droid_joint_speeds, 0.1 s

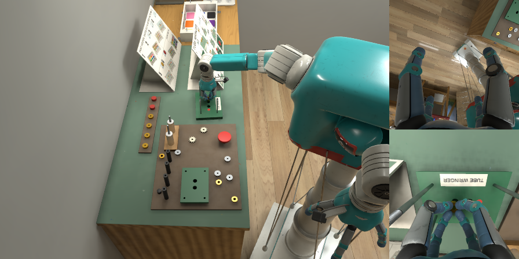R joints -50 21 59 74 55 -76 -66, -204 -662 50, -1 1 -100, 97 -26 -1, 11, tips 0 -12 121, 12 0 122, 0 12 122, -14 0 122. L joints 106 25 -65 79 -74 102 -11, 418 -7 507, 0 0 -100, 0 -100 0, 126, tips 0 73 123, 73 0 123, 0 -73 123, -73 0 123. Torso joints 664. Base. Camera 782 -120 1165, -53 -35 -77, -48 87 -6

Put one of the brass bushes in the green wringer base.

[0.03, -0.01, -0.02, -0.03, -0.02, 0.04, 0.00, 1.00, 0.000, 0.000, 0.000, 0.000, 0.000, 0.000, 0.000, 0.000, 0.000, 0.000, 0.000, 0.000, 0.00, 0.00, 0.00, 0.01, 0.00, 0.00, 0.00, 0.00, 0.000, 0.000, 0.000, 0.000, 0.000, 0.000, 0.000, 0.000, 0.000, 0.000, 0.000, 0.000, 0.000, 0.000, 0.000, 0.00]
